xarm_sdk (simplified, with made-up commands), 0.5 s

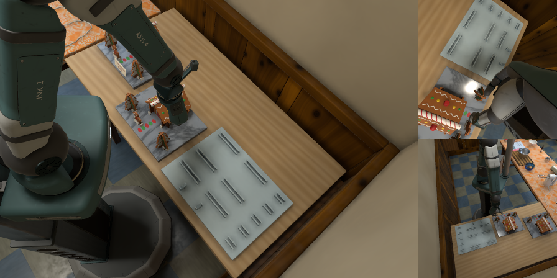R 314 232 251, -21 57 -79, 32 -72 -61, 26, tips 16 7 124, 19 53 109, 6 43 75. Base. Camera 340 -249 998, 10 45 -89, 100 -5 8
arm.set_servo_cartesian([314.2, 231.7, 250.7, -142.5, -1.9, 22.7])
arm.set_gripper_position(227)
arm.move_thumb(15.8, 7.4, 124.0)
arm.move_index(19.2, 52.8, 108.6)
arm.move_middle(6.2, 43.4, 74.7)
base.move(0.0, 0.0, 0.0)

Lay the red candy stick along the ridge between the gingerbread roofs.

arm.set_servo_cartesian([315.4, 225.9, 251.6, -142.5, -2.0, 21.8])
arm.set_gripper_position(223)
arm.move_thumb(15.8, 7.5, 124.0)
arm.move_index(19.1, 52.7, 108.2)
arm.move_middle(6.2, 43.5, 74.5)
